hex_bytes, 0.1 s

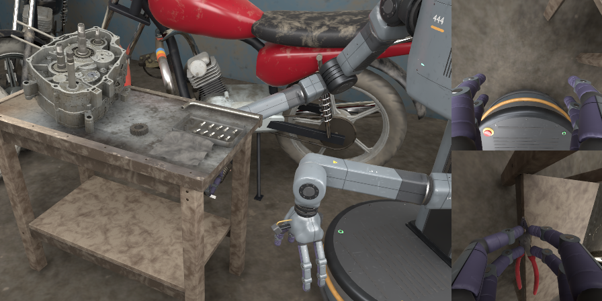R -59 940 1272, -23 90 -37, -38 -44 -82, 6, tips 22 -14 173, 22 12 174, -22 15 173, -22 -15 174. L 219 872 857, 0 100 0, -33 0 94, 151, tips 22 88 176, 22 -88 176, -22 -88 176, -22 88 176. Camera 1248, 1 52 86, 100 -2 0

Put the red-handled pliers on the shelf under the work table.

80589B8CD7A2801800FFF800800800800800800800800800800800800800800800800800800000800800800800800800800800800800800800
